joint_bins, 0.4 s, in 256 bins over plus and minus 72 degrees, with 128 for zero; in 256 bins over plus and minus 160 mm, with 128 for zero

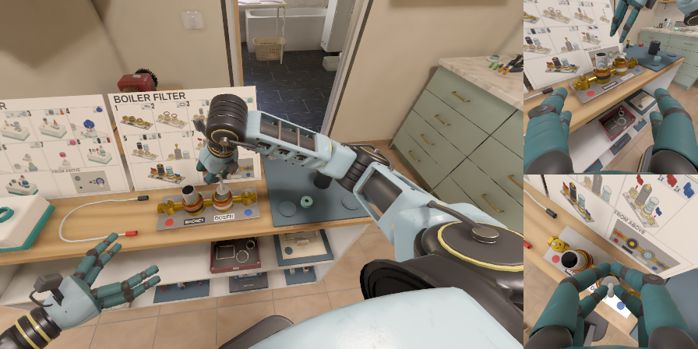R joints 57 33 -53 115 -129 100 -44, 498 -89 146, 40 12 -91, 29 -96 0, 0, tips 19 -7 130, 19 7 130, -19 11 132, -19 -11 132. L joints -28 17 15 135 83 -66 30, 380 147 99, 50 -81 -31, -85 -52 0, 112, tips 19 66 131, 19 -66 131, -19 -66 131, -19 66 131. Torso joints 698. Base. Head -27 49. Camera 122 -34 546, 59 -30 -75, -45 -89 0

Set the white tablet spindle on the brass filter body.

127 128 127 128 127 125 127 0 128 128 128 128 128 128 128 128 128 128 128 128 128 128 128 128 128 128 128 255 128 128 128 128 128 128 128 128 128 128 128 128 128 128 128 128 128 128
